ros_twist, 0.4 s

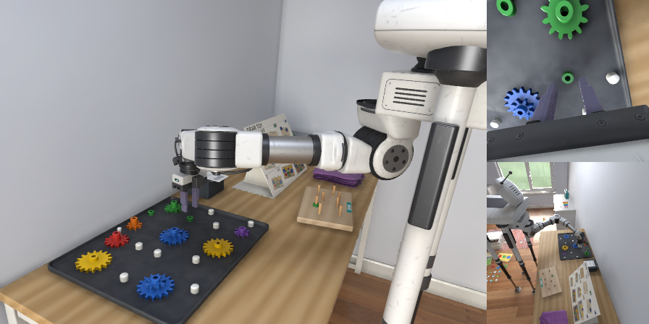R 781 54 58, 0 0 -100, 0 -100 0, 36. Base. Camera 59 761 553, 56 -77 -32, -80 -60 5

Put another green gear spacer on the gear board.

twist: {linear: {x: 0.000, y: 0.000, z: -0.071}, angular: {x: 0.00, y: 0.00, z: 0.00}}
gripper: {position: 0.036}
cmd_vel: {linear: {x: 0.000, y: 0.000}, angular: {z: 0.000}}
